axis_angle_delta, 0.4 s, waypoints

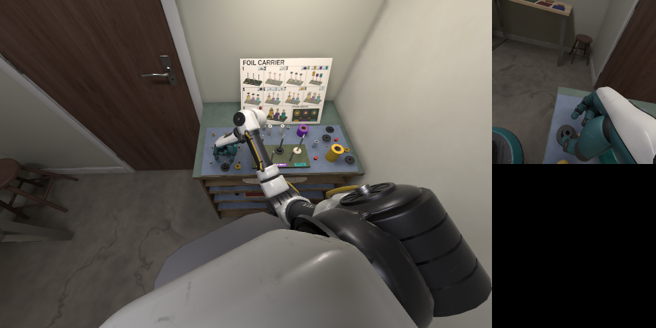R 442 -111 65, -30 24 -92, 62 78 0, 19, tips 15 23 124, 15 71 125, 6 44 74, -10 40 66, -21 39 60. Base. Camera 58 -31 672, 47 -22 -86, -42 -91 0

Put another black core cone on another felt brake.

position: 0.0 0.0 -3.1; rotation: -0.29 -0.94 0.17 0.5; gripper: 2.0; thumb: 0.0 0.0 0.0; index: 0.0 0.0 0.0; middle: 0.0 0.0 0.0; ring: 0.0 0.0 0.0; little: 0.1 0.0 -0.1
base: 0.0 0.0 0.0
